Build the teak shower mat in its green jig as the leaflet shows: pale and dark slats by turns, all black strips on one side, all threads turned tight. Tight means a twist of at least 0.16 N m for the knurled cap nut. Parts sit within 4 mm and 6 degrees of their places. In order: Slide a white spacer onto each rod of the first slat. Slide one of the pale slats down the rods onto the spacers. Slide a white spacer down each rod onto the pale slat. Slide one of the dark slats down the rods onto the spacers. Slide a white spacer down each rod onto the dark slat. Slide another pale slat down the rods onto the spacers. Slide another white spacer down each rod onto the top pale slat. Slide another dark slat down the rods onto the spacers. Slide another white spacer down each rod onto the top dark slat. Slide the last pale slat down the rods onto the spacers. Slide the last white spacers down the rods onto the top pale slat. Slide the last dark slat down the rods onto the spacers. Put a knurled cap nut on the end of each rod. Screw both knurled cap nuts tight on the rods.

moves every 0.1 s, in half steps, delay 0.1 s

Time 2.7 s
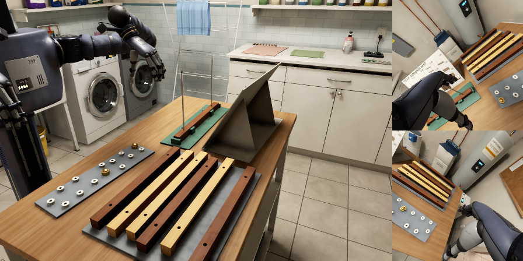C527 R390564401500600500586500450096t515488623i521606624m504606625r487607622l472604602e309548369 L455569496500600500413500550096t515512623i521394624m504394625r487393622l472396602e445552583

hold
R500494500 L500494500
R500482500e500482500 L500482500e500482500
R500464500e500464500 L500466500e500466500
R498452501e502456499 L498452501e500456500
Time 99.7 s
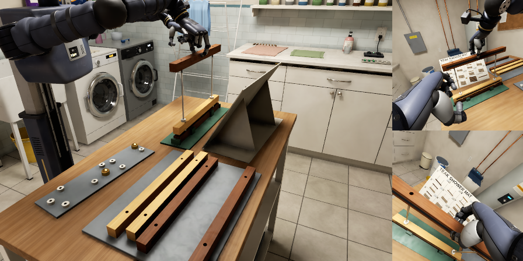C527 R505557531502600501591499459021t516530624i523567625m505567625r490541558l479538554e440514471 L481560592497585447416526548019t517477606i517429607m506456574r490459566l479461559e396532672

R500510500
R498506501
hold
R499498498
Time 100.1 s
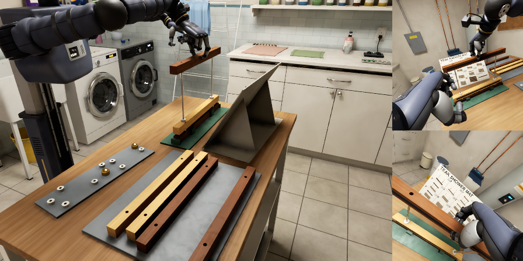C527 R505558531502600501591499459021t516530624i523567625m505567625r490541558l479538554e440515471 L481560592497585447416526548019t517477606i517429607m506456574r490459566l479461559e396532672

R499498498
hold
hold
R498506501
R498512501
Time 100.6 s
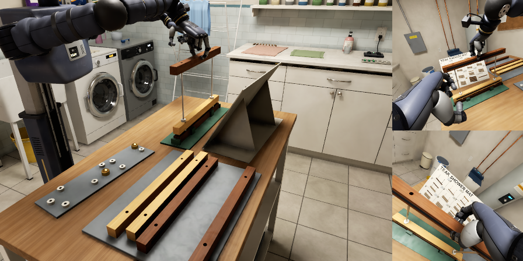C527 R504559531502600501591499459021t516530624i523567625m505567625r490541558l479538554e440515471 L481560592497585447416526548019t517477606i517429607m506456574r490459566l479461559e396532672

R500514500
R499512498
hold
hold
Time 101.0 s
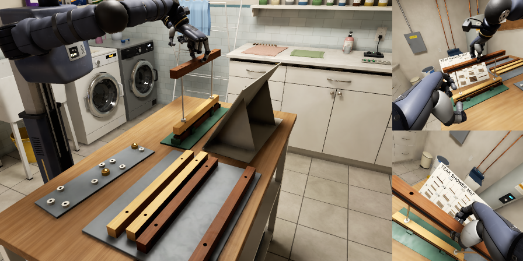C527 R504562531502600501591499459021t516530624i523567625m505567625r490541558l479538554e440517470 L481560592497585447416526548019t517477606i517429607m506456574r490459566l479461559e396532672

R500498500
hold
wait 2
R497514499
R497532499
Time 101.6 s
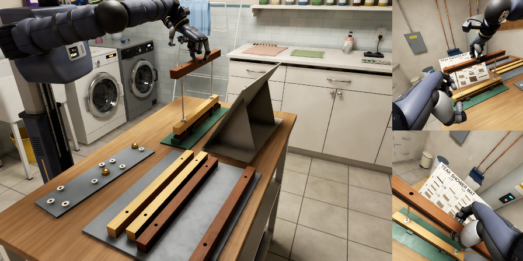C527 R504563531502600501591499459021t516530624i523567625m505567625r490541558l479538554e440518470 L481560592497585447416526548019t517477606i517429607m506456574r490459566l479461559e396532672

R500550500e503520497
R500562500e504524498
R500570500e506534498
R500570500e504534498
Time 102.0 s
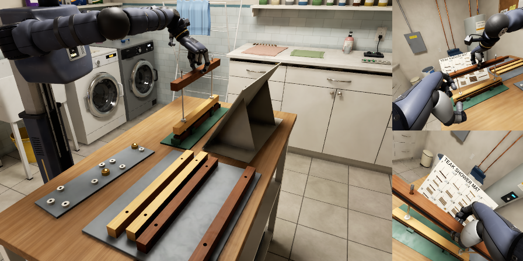C527 R505577531502600501591499459021t516530624i523567625m505567625r490541558l479538554e441524470 L481560592497585447416526548019t517477606i517429607m506456574r490459566l479461559e396532672

R499570498
R497568499
R498566501
R500568500
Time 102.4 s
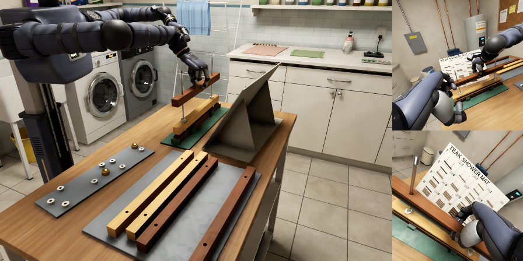C527 R504593531502600501591499459021t516530624i523567625m505567625r490541558l479538554e442532470 L481560592497585447416526548019t517477606i517429607m506456574r490459566l479461559e396533672

R500566500
R498558501e500530506
R497542499e500518506
R500524500e499510503
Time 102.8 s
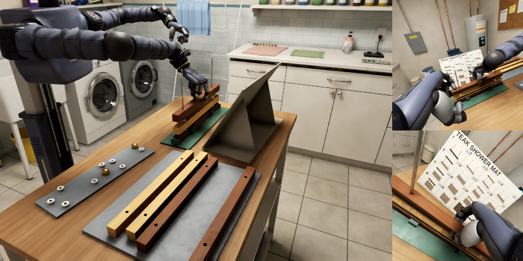C527 R505605531502600501591499459021t516530624i523567625m505567625r490541558l479538554e442539472 L481560592497585447416526548019t517477606i517429607m506456574r490459566l479461559e396533672

hold
R497500499
hold
hold
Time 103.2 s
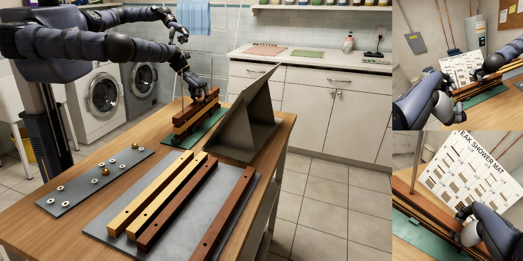C527 R504607531502600501591499459021t516530624i523567625m505567625r490541558l479538554e442540472 L481560592497585447416526548019t517477606i517429607m506456574r490459566l479461559e396532672

R500500500t503528489i499485496m500486495l500499500
Rt501510498i500495499m500495499l500499500
Rt500499500i500501500m500501500l500501500
Rt500498500i499502500m500502500l500501500
Rt500498500i499503500m500503500
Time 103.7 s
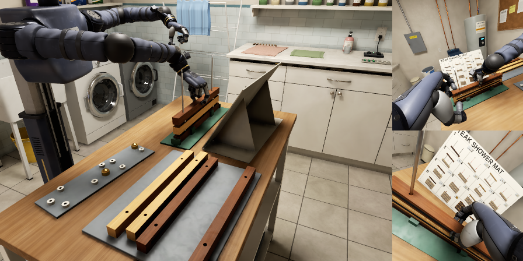C527 R504607531502600501591499459026t516528624i523569626m506568625r490541557l479539554e442540472 L481560592497585447416526548019t517477606i517429607m506456574r490459566l479461559e396532672

Rt500497500i500504500m500504500
Rt500491500i501507500m500507500r500499503l501500502
Ri501503500m500504500r500499506
Rt499495500l500501504
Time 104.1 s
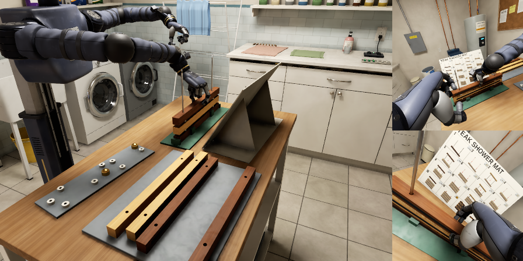C527 R504607531502600501591499459039t516521624i523575626m506575625r491540560l479539555e442540472 L481560592497585447416526548019t517477606i517429607m506456574r490459566l479461559e396532672

Rm501500500r500499503l500500503
R500498500r500500502l500500503
R500488500r500500502
R500474500
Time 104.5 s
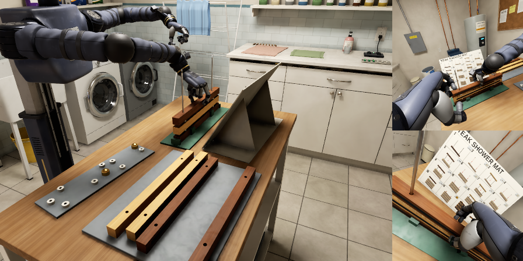C527 R504606531502600501591499459040t515519624i523574626m507575625r491540564l479539559e442539472 L481560592497585447416526548019t517477606i517429607m506456574r490459566l479461559e396532672

R499458498
R499450498r499501501
R500460500
R500476500
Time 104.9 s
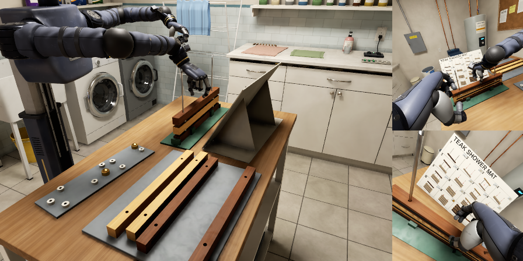C527 R504597531502600501591499459040t515519624i523574626m507575625r490540566l479539559e442535471 L481560592497585447416526548019t517477606i517429607m506456574r490459566l479461559e396532672

R500490500
hold
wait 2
Rt500497501i500505501m499496498
Rt500487502i498515502m498483487
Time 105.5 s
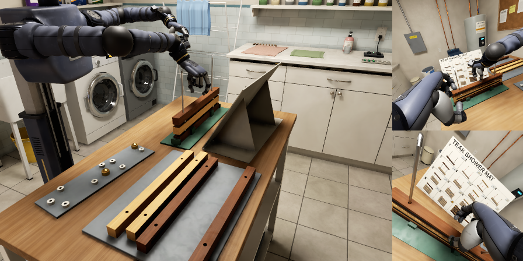C527 R504595531502600501591499459040t515519624i523574626m507575625r490540566l479539559e442534471 L481560592497585447416526548019t517477606i517429607m506456574r490459566l479461559e396532672

Rt500477500i495523500m499470467
Rt500474498i493524497m500476459
Rt500481497i494516496m501488466
Rm501498486
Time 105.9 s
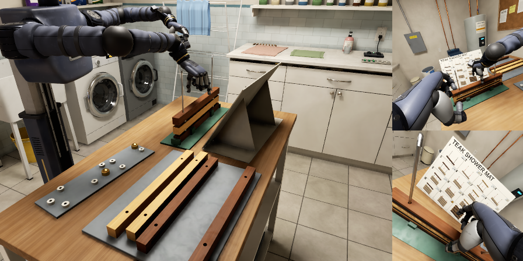C527 R504595531502600501591499459064t515493625i517601625m505544586r490540566l479539559e442534471 L481560592497585447416526548019t517477606i517429607m506456574r490459566l479461559e396532672

Rm501499494
Rm500500496
R497498499500498500500t500504501i499496501
R487498499502494499500t501512502i500488501
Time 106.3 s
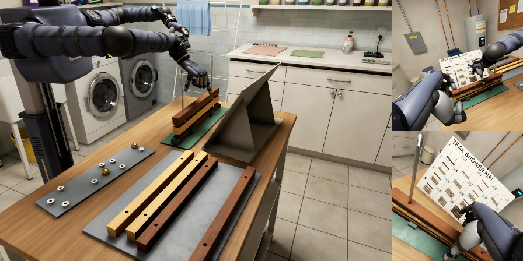C527 R504595531502600501591499459070t515488623i515602625m506543575r490540566l479539559e442534470 L481560592497585447416526548019t517477606i517429607m506456574r490459566l479461559e396532672

R470496500506486500500t500513501i500489500e495488467
R441492498511474500500t500512499i500492498
R417488497514462498500t500509493i500492488
R403488496519456499500t500511486i501489482
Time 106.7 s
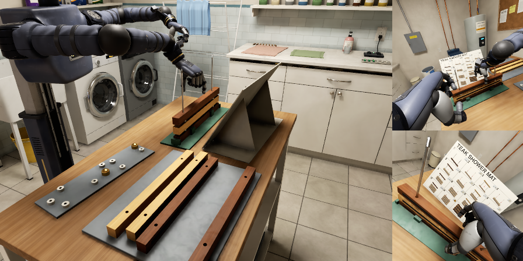C527 R495594532502600507596500473047t515503624i515588625m506543574r490540566l479539559e440532458 L481560593496585447416526548019t517477606i517429607m506456574r490459566l479461559e396532672

R400488498520454501500t501511484i501490485e467504408
R411490500517458499500t501512488i501490493e468500427
R429494501513466501500t500506496i500499500
R452496500509476501500t500509497i501493497m500500498r500500498l500500499
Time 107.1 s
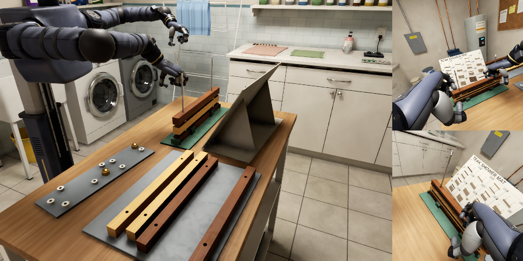C527 R475592532499598520600500505025t516518607i516574608m506543574r490540566l479539559e433533441 L481560592497585447416526548019t517477606i517429607m506456574r490459566l479461559e396533672

R472496501507486501500t500504499i500497499m501500500r501500500l501500500
R487500499m500500501r500500501
Ri500500501r500500501l500500501
R500500500t500503499i501493498m500500499r500500499l500500499
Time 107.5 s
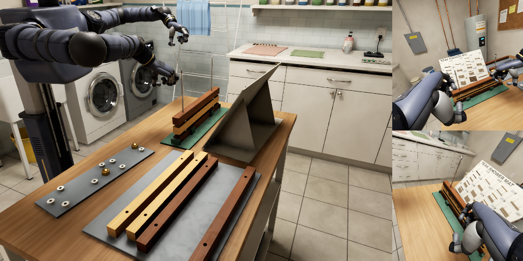C527 R469591532497597524599500514019t516523606i517571607m506543574r490540566l479539559e431534438 L481560592497585447416526548019t517477606i517429607m506456574r490459566l479461559e396533672

Rt501500500i500500501m501500500r500500501l500501500
Ri500501501m501500500r500500501l501500500
Rm500500501r500500501l500500501
Re499518498 Le500498500
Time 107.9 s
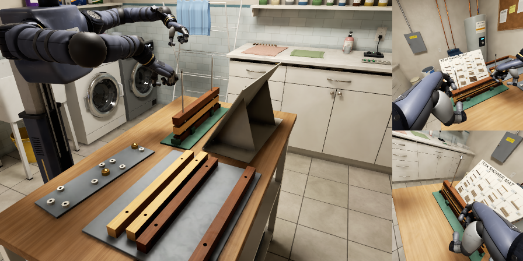C527 R469591532496597524599500514018t517524606i517570608m507543574r490540567l479539559e431534438 L481560592497585447416526548019t517477606i517429607m506456574r490459566l479461559e396533672

Re496552495
R500500500e492580497
Re488590503
Re486592512
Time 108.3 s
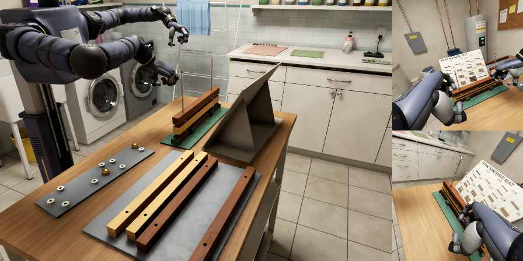C527 R469591532496597524599500514018t517523606i517570608m506543574r490540567l479539560e429549437 L481560592497585447416526548019t517477606i517429607m506456574r490459566l479461559e396532672

Re483590516
Re481588523
R500500500499498498500e479584528
Re478582535
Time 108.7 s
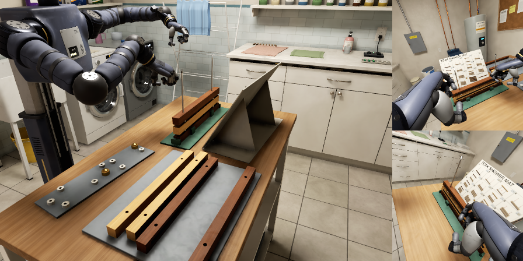C527 R469591532496597524599500514018t517523606i517570608m506543574r490540567l479539560e425569442 L481560592497585447416526548019t517477606i517429607m506456574r490459566l479461559e396532672

Re475578540
Re472576548
Re471572555
Re469568560
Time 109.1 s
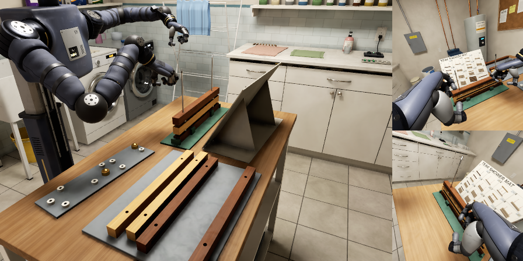C527 R469591532497597524599500515018t517523606i517570608m506543574r490540567l479539560e419585452 L481560592497585447416526548019t517477606i517429607m506456574r490459566l479461559e396532672

Re468562565
R500500500500502500500e476542551
hold
hold
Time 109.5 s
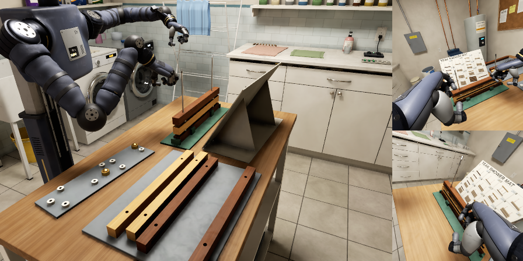C527 R469591532496597524599500514018t517523606i517570608m506543574r490540567l479539560e414595463 L481560593497585447416526548019t517477606i517429607m506456574r490459566l479461559e396532672

hold
R493504488e499494477 L496506484502502499500
R483508475e492492454 L489514468
R471512451502500499500e471502440 L481524443503504501500
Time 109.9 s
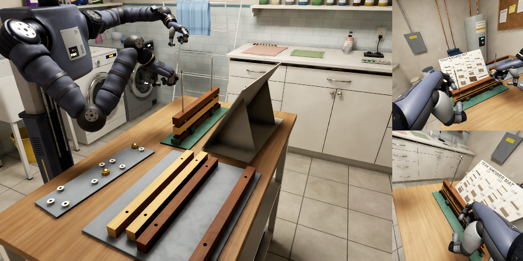C527 R468592530497597524599500514018t517523606i517570608m506543574r490540567l479539560e413594457 L480561590496585448417526549019t517477606i517429607m506456574r490459566l479461559e397533672

R461516432503500501500e449512432 L474532420503508503500
R454520419503502501500e434514428 L468538407505510502500
R453520418504502500500 L468540405505508502500
R453520418 L468540407505508502500
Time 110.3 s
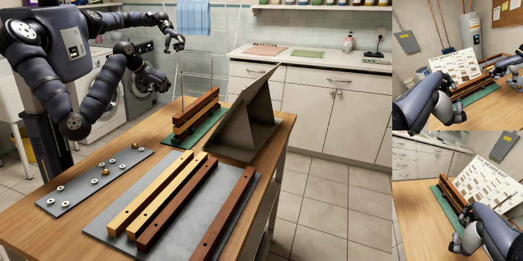C527 R459595515497597526599499513018t517523606i517570608m506543574r490540567l479539560e399596442 L474569573492587451419523554019t517477606i517429607m506456574r490459566l479461559e407541669

R453520418503502501500 L469540409505510502500e565540469
R451522418503502501500e400494435 L468540407505510502500e568544459
R451522418503502501500e392486438 L468540407505508502500
R453522418503502501500e389470435 L467542408505508502500
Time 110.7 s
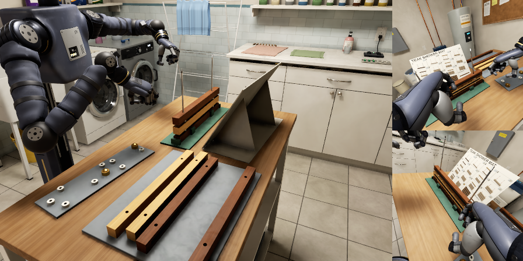C527 R449600497497596528599499512018t517523606i517570608m506543574r490540567l479539560e377595426 L467578552487588455423519561019t517477606i517429607m506456574r490459566l479461559e422552660

R453522418503500501500e387452434 L467540408505508502500
R452522416503500501500e384436438 L468540407505508502500
R452522416503502501500 L469542409505508502500
R454520419504502500500e390416459 L469540409505508502500
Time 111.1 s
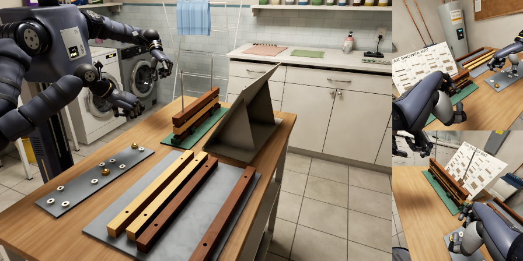C527 R438605478497595530599499511018t517523606i517570608m506543574r490540567l479539560e351581412 L459587532482590460426515566019t517477606i517429607m506456574r490459566l479461559e436564643

R455520423e395450491 L470538411503508501500
R453522422503502501500e398486525 L470540411503508501500
R451522418e400494537 L467540410505510502500
R451522416503502501500 L467540408505510502500
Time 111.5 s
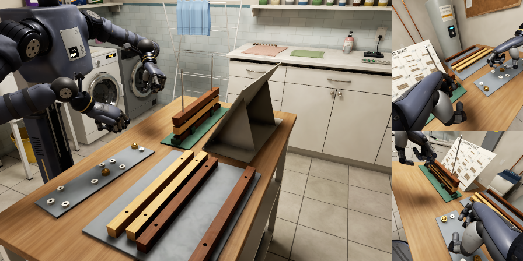C527 R428609461498594533600499510018t517523606i517570608m506543574r490540567l479539560e328574415 L452596512478591464431511571019t517477606i517429607m506456574r490459566l479461559e445574623

R452524416503502503500 L468540407505508502500
R452524416503502503500 L468542407505508502500
R453522418503502501500 L468542407503508501500
R451522418 L467540410503508501500e501518407
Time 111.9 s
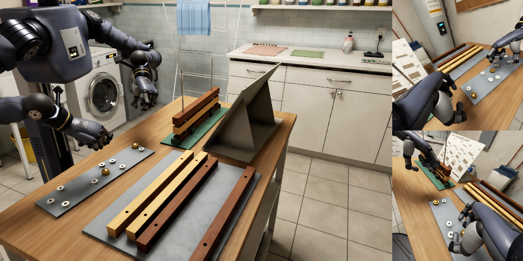C527 R417614442498593535600499508018t517523606i517570608m506543574r490540567l479539560e314572423 L445606491473591470436507577019t517477606i517429607m506456574r490459566l479461559e447581601

R451520418501502502500e472514533 L467540410505508502500
R453520418503502501500e485530537 L469540409505508502500
R454522419e493522525 L471540408503508501500
R458520429503500501500 L472536416503508501500
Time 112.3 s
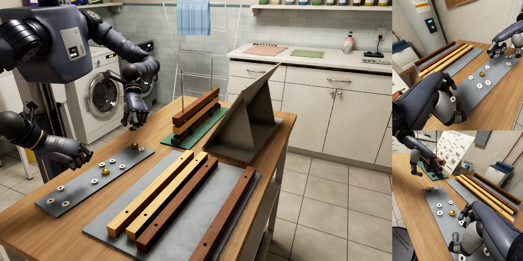C527 R407618424498593537600499506018t517523606i517570608m506543574r490540567l479539560e309576430 L438615471470592475441503581019t517477606i517429607m506456574r490459566l479461559e445583580

R465516441 L476530430503506501500e487492427
R477510460501500502500 L484522450503504501500e498482449
R486506477 L492512471e502484469
R494502490 L497506488e501492487
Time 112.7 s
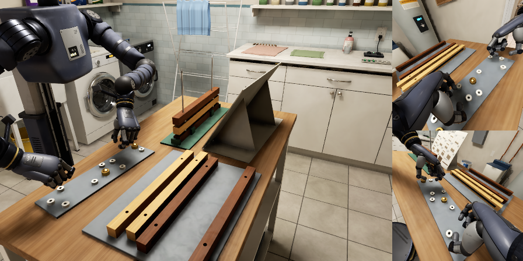C527 R400622413498592539600500506018t517523606i517570608m506543574r490540567l479539560e309576430 L433621457468592479445500583019t517477606i517429607m506456574r490459566l479461559e444581568

hold
hold
L500500500500502500500
hold
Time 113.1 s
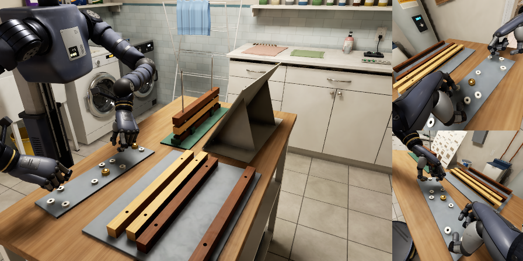C527 R399622412498592538600500506018t517523606i517570608m506543574r490540567l479539560e309576430 L432622456468592479445500583019t517477606i517429607m506456574r490459566l479461559e444580567

hold
hold
hold
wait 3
R500508506 L495508498
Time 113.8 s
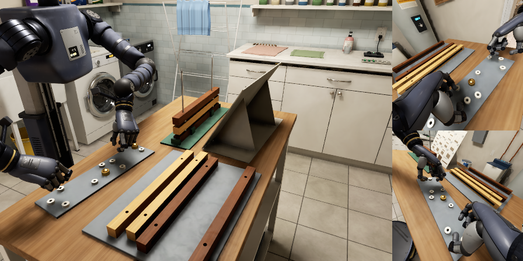C527 R399622412498592538600500506018t517523606i517570608m506543574r490540567l479539560e309576430 L433622456467592479445500584019t517477606i517429607m506456574r490459566l479461559e444580567

R499518513 L490518496
R498530520 L484532492
R499542524502502499500 L482542488500498500500
R499542520 L485542489
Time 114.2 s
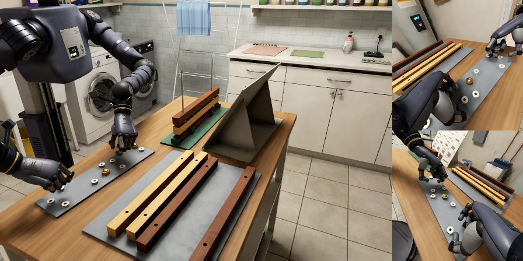C527 R399627415498592539600500506018t517523606i517570608m506543574r490540567l479539560e309578433 L430627454467592479445500584019t517477606i517429607m506456574r490459566l479461559e441584565

R499536513 L489536494
R499528507 L495528498
R500518504 L498518501
R501508502 L498508501
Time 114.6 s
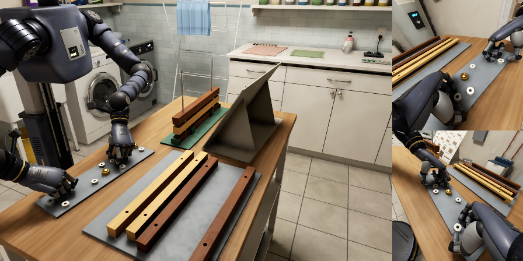C527 R399634418498592539600500505018t517523606i517570608m506543574r490540567l479539560e309581435 L428634453467592479445500583019t517477606i517429607m506456574r490459566l479461559e438586564

hold
hold
Rt500504500i500496500 Lt500496500i500504500
Rt500505500i500495500 Lt500495500i500505500
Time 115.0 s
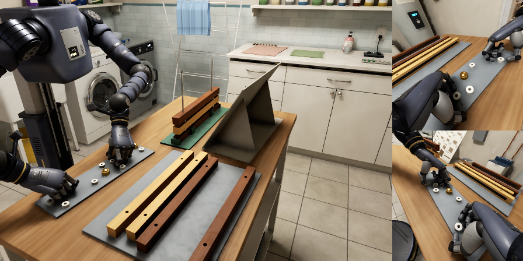C527 R399635418498592539600500505017t517524606i517569608m506543574r490540567l479539560e309581435 L428635453467592479445500583018t517476606i517430607m506456574r490459566l479461559e438587564

Ri500495500
Ri501495500 Li500505500
Rt500502500i501495500 Lt500498500i500505500
Rt500502500i501495500
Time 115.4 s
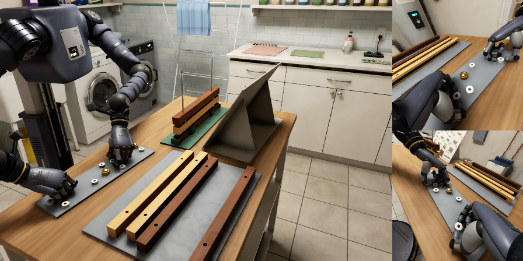C527 R399635418498592539600500505009t517529606i518563608m506543574r490540567l479539560e309581435 L428635453468592479445500583010t517472606i518437608m506456574r490459566l479461559e438587564

Rt500503500i500495500 Lt501497500i501505500
Rt500500499i500499499r500500499 Li501505500
Rt500503498i500497497m500500498r500500498l500500498 Lt500500499i500501499
Rt500506497i501494496m500500497r500500497l501500497 Lt500497498i501503498m500500498r500500498l500500499
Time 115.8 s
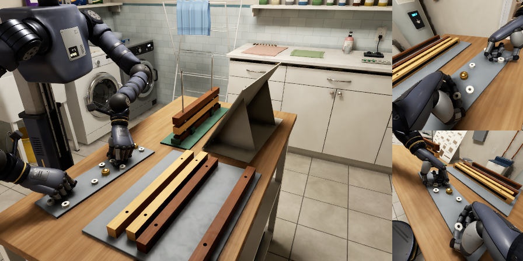C527 R399635418498592539600500505008t517529606i518561607m506543574r490540566l479539559e309581435 L428635453468592479445500583008t518471607i518439608m506456574r490459566l479461559e438587564

Rm500500497r500500497 Lt500493497i501506496m500500497r500500497l500500497
Rt500506498i501492497m500500497r500500497l501501497 Lm500500497l501500497
R500498500i502491497m500500497r500500497 L500498500t500493497i501509496m500500497r500500497
R500490500m500500497r500500497l500500498 L500484500m500500497r500500497l501499498
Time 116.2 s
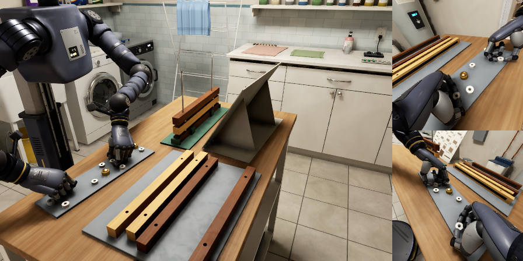C527 R399635418498592539600500505006t518531606i518561608m507544570r490540562l479540556e309581435 L428635453468592479445500583007t518469606i518439608m507456571r490460563l479461556e438587564

R500478500i502491496m500500497r500500497l500500498 L502466499m500500497l500500498
R502464504 L504448505m500500497r500500497l500500498e521478504
R507452508m500500497r500501497l500501498 L509434511m500500497l500500498e528472510
R523450519 L522422523500498500500e541454520
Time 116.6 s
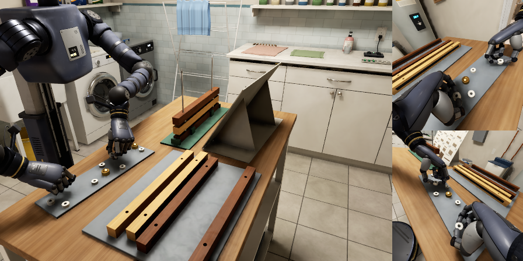C527 R400627418498592539600500505005t518532606i519560608m507544567r490540559l479540553e308579434 L429624454468592479445500583006t517469606i518439608m507456567r490460559l479460554e442582565

R539454532m500500497l500501498 L533418534500496500500m500500497r500499497l500499498e552438531
R552464542m500501498r499501499 L539418542500496500500e546444539
R559470549500502500500 L542418545501496502500e537454543
R561472553 L543416547501496502500m500499498r500499499l500499499e533456543
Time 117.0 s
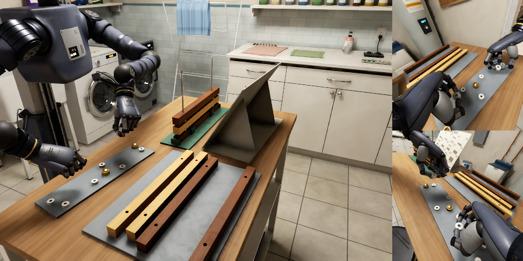C527 R410619427498592539600500505005t518532606i519560608m507544564r490541557l478541551e312577429 L437606463469592477442500581006t517469606i518439608m507456564r490459557l478459552e452571573

R562474550m500501499r500501499l500501499 L543416547500496500500e530452542
R562474550500502500500 L544418545500496500500
R562474550 L544418545501496502500r499499499
R560472551 L543418547501496502500
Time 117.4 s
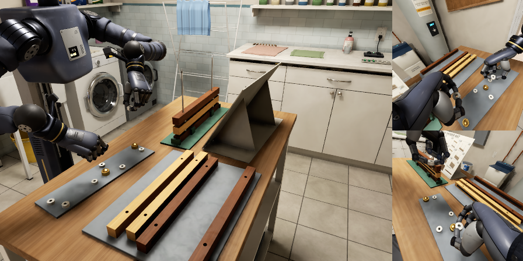C527 R424613438498592539600500504006t518532606i519560608m507545563r490542556l478542551e322577420 L447587473469592476439500579007t517469606i518439608m507455562r490458556l478458551e457561583

R558470552 L543418547500496500500
R556466553502502499500 L545424553500496500500
R554462553 L547430561500496500500e507474549
R552460554 L549444571
